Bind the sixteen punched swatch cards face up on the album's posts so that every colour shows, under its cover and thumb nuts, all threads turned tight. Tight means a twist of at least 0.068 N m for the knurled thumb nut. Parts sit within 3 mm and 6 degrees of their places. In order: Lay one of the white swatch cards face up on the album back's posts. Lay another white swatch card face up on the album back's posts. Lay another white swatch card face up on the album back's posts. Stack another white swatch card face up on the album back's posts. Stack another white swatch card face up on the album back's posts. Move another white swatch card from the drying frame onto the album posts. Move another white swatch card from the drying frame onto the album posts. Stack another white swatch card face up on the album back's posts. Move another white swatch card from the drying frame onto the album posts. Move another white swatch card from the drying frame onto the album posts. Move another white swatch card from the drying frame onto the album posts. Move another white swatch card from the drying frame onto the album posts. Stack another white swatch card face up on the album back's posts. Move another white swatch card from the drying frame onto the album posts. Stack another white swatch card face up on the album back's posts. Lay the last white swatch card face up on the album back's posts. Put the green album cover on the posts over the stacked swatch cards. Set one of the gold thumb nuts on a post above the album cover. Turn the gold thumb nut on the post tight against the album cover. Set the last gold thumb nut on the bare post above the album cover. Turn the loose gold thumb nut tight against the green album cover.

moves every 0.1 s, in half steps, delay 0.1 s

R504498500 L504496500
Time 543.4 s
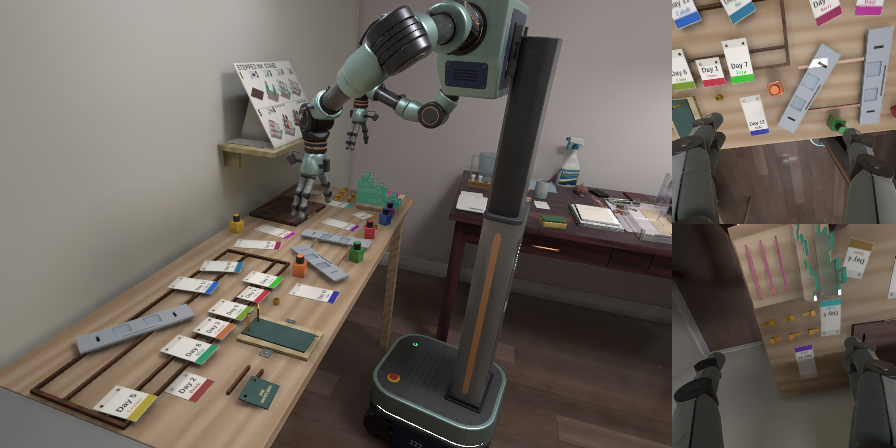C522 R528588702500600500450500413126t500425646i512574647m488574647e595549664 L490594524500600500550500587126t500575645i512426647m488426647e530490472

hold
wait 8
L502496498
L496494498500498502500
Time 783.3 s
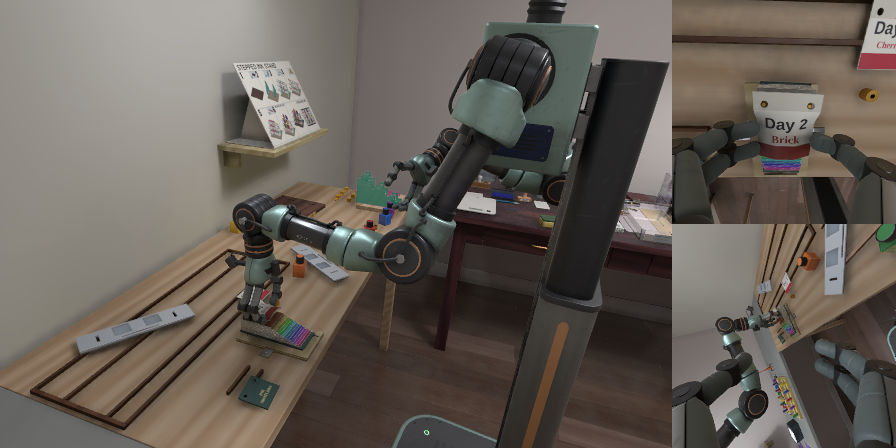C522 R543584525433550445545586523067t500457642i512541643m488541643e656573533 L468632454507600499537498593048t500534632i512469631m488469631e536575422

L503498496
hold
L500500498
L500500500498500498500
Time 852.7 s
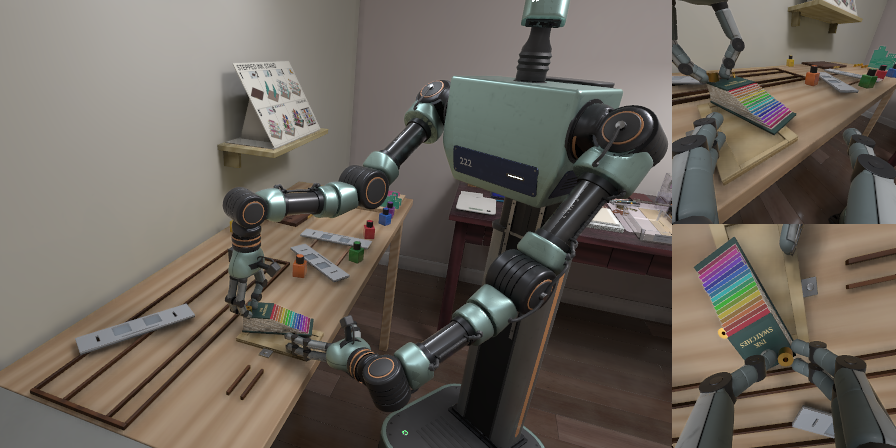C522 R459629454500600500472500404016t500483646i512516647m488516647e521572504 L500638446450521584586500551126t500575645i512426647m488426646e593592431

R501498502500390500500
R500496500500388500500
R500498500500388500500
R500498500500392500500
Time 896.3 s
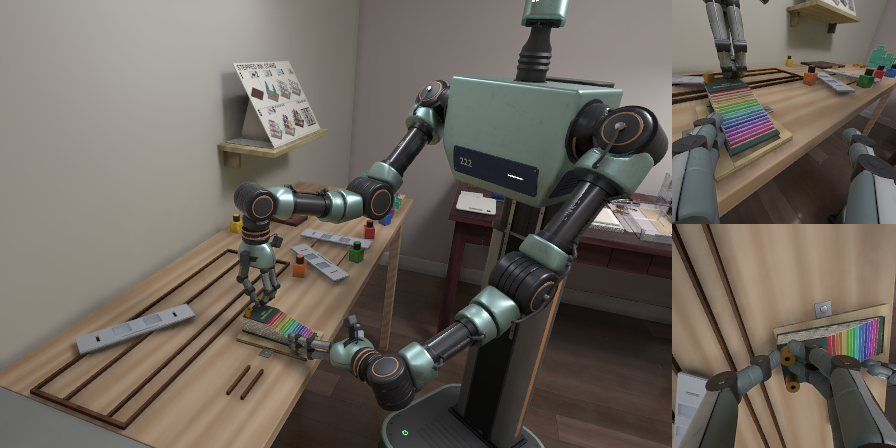C522 R462629463500600500576500435005t500489645i512511646m488512646e526581510 L502638447450521584586500551126t500575645i512426647m488426647e595593432

R503498503500618500500
R505496502500616500500
R505498502500618500500
R504498500500614500500
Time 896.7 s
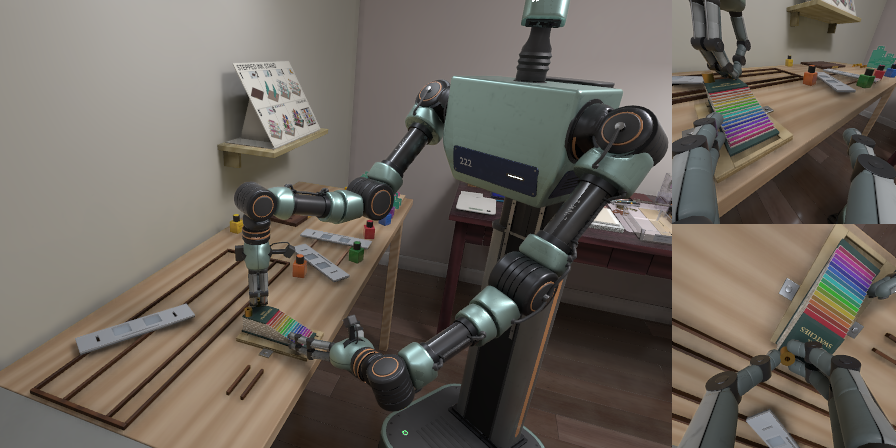C522 R463629463500600500502500400005t500489645i512511646m488512646e526582510 L502638447450521584586500551126t500575645i512426647m488426647e595593432

R504498500500614500500
R504498500500614500500
R504498499500618500500
R504496499501616502500
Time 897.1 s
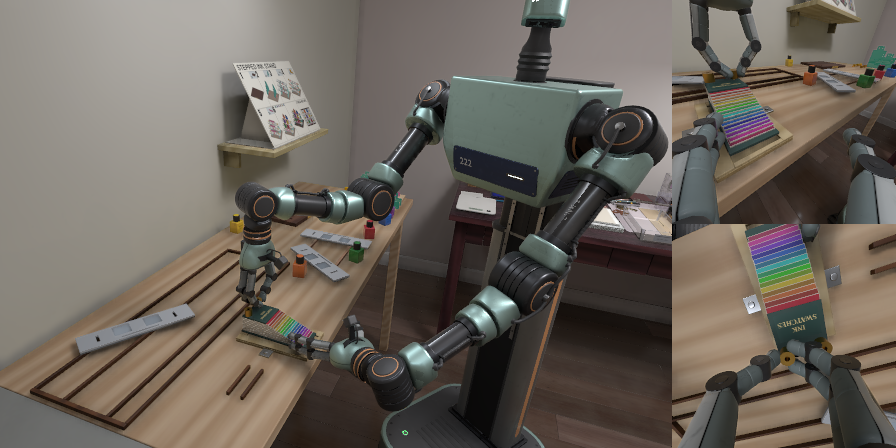C522 R463629463501600500428501430005t500489645i512511646m488512646e527582510 L502638447450521584586500551126t500575645i512426647m488426647e595593432

R504496499501616502500
R502498499500618500500
R502498499500618500500
R500498500500618500500
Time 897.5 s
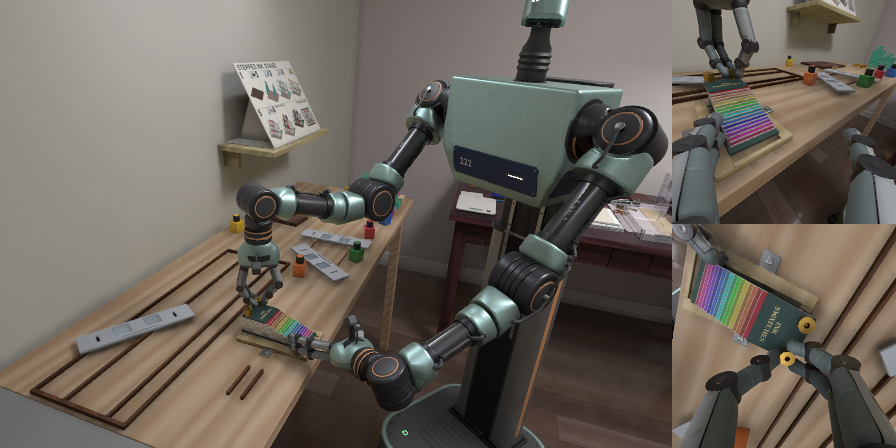C522 R464629463500600500400500506005t500489645i512511646m488512646e527582510 L502638447450521584586500551126t500575645i512426647m488426647e595593432

R501496497500616500500
R499496498500616500500
R502498499501614502500
R501498502501618502500
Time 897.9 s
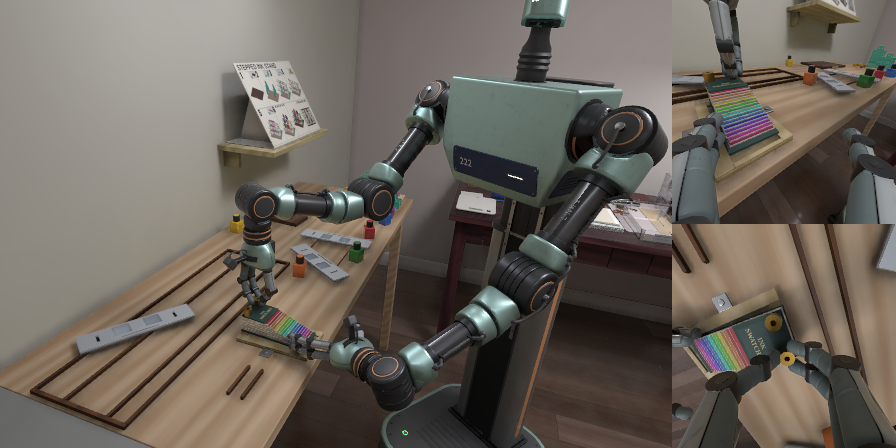C522 R463629462500600500437500578005t500489645i512511646m488512646e527581509 L502638447450521584586500551126t500575645i512426647m488426647e595593432

R500498500500616500500
R498496501500616500500
R501498502500616500500
R501498502500618500500
